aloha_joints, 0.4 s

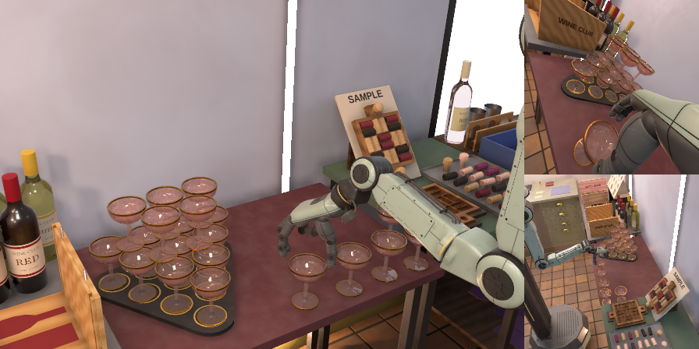R joints -6 -6 110 16 -72 -27, 508 120 875, 0 0 -100, 84 54 0, 94, tips 19 -1 149, 31 113 150, 8 113 150, -13 48 80. Torso joints 748. Base. Camera -396 780 1638, 77 -46 -45, -50 -86 2
[-0.110, -0.097, 1.927, 0.286, -1.252, -0.474, 0.82, 0.019, -0.001, 0.149, 0.031, 0.113, 0.150, 0.008, 0.113, 0.150, -0.013, 0.048, 0.080, 0.748, 0.000, 0.000, 0.000]

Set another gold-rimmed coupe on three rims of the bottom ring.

[-0.111, -0.105, 1.865, 0.293, -1.184, -0.494, 0.74, 0.019, 0.005, 0.149, 0.031, 0.107, 0.150, 0.008, 0.108, 0.150, -0.014, 0.049, 0.080, 0.748, 0.000, 0.000, 0.000]
